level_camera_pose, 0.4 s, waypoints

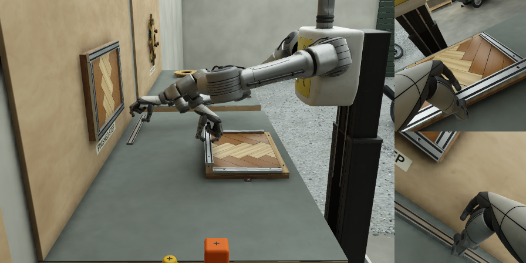R -299 526 1751, -50 87 -1, -87 -50 -2, 21, tips 15 25 122, 17 76 123, 7 47 80, -11 43 71. L 34 516 1386, -14 96 -25, -99 -13 2, 11, tips 17 -32 123, 18 -69 124, 7 -48 67, -11 -46 60. Base. Camera 579, -1 32 95, 100 2 0
R425632688450587499413450498021t500500500i500500500m500500500r500500500 L508629597486596475401487502011t500500500i500500500m500500500r500500500 B500500500

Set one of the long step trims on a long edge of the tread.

R425632688450587499413450498020m500499499 L508632597486596476401486502000t501487496i502511495
